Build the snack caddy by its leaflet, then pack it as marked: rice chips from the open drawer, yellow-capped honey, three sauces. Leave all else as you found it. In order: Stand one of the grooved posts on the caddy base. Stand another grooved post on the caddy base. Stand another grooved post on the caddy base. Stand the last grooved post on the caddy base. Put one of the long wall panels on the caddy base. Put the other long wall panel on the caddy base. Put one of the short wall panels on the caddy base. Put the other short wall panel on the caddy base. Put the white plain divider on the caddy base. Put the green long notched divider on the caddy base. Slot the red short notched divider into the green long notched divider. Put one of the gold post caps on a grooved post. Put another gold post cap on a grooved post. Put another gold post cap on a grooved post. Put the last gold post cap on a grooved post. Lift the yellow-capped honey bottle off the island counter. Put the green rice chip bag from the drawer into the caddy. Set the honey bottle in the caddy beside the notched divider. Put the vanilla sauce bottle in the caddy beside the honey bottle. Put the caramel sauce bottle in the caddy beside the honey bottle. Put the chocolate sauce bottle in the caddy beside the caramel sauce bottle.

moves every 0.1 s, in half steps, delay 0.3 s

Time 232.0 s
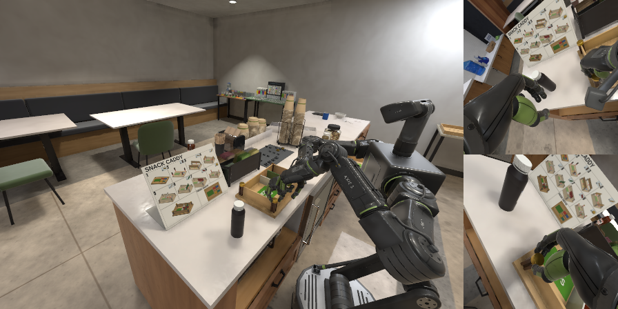C526 R558649442500600499401500516023t514526624i524563625m506564625r490543556l478542551e615601509 L557609399500600501594500465021t515471624i524436625m506435625r490460566l479460560e600591324

Rt501491500i500513500m500511500r500498503l501498503
Ri500510500m500511500r500499503l501497504
Rt500497500i499506500m501510500r500498507l500499504
Rm501505500r500499504l501498503
Rt500502500m500499500l501498503
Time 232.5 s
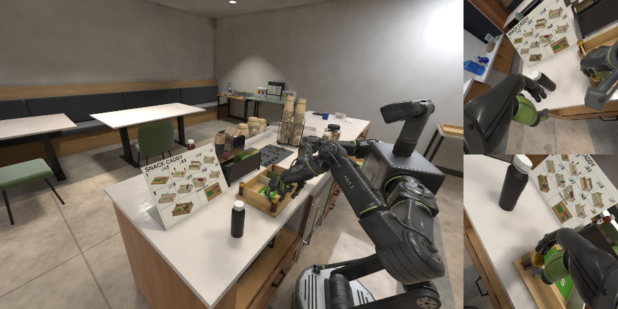C526 R558649442500600499401500516042t515518624i525575626m506574625r490542558l478540553e615601509 L557609399500600501594500465021t515471624i524436625m506435625r490460566l479460560e600591324

Rm500497500r500500502l501499503
Rr500500502
R505494503r500500502
R505486503r500500502l500500501
R502474501l500500501
